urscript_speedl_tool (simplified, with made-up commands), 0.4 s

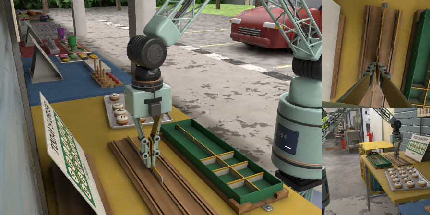R -42 495 830, 0 100 0, 91 0 42, 2. Camera 532, 0 36 93, 100 1 0

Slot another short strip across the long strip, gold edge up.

speedl(in_tool([0.000, 0.015, -0.102, -0.01, 0.01, -0.13]), a=5)
rq_move(255)
